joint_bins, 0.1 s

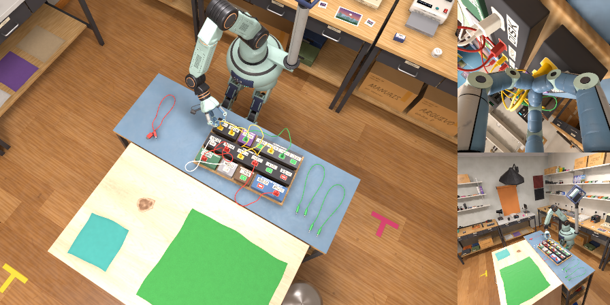R joints 15 22 128 83 54 89, 419 83 79, 32 73 -61, -92 9 -37, 0, tips 0 -8 134, 4 4 130, -8 7 134. Torso joints 256. Base. Camera 1081 503 1626, -34 -18 -92, -52 85 2

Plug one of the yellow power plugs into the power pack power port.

128 125 128 126 128 131 45 128 128 128 128 128 128 128 128 128 128 128 128 128
